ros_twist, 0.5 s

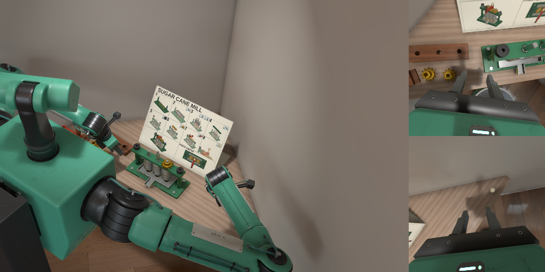R 488 -402 172, 29 -30 -91, -72 -69 0, 41. L 502 176 114, 39 -12 -91, -30 -95 0, 48. Base. Camera -395 -699 1443, 63 33 -71, 54 -84 8

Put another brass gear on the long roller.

right_twist: {linear: {x: 0.000, y: 0.001, z: 0.000}, angular: {x: 0.00, y: 0.00, z: 0.00}}
right_gripper: {position: 0.041}
left_twist: {linear: {x: 0.017, y: 0.166, z: -0.088}, angular: {x: 0.00, y: 0.01, z: -0.09}}
left_gripper: {position: 0.048}
cmd_vel: {linear: {x: 0.000, y: 0.000}, angular: {z: 0.000}}
